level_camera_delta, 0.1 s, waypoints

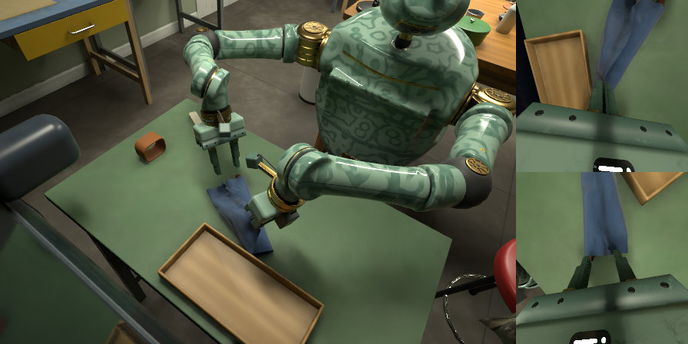R -39 583 510, 18 94 -29, -86 0 -51, 42. L 41 568 340, -29 95 11, 80 18 58, 2. Base. Camera 1505, 5 76 64, 100 -7 0

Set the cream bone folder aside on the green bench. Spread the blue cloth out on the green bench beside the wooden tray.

R505500485499502509500 L500485495501500499503 B500500500
